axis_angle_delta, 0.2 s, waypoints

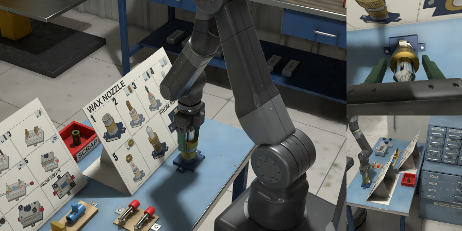R 426 -92 87, 0 0 -100, 13 -99 0, 72. Base. Camera -357 892 1083, 53 -62 -58, -76 -65 -1

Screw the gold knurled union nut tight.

position: 0.0 -0.1 1.5; rotation: 0.69 0.66 0.28 0.1; gripper: 11.0
base: 0.0 0.0 0.0
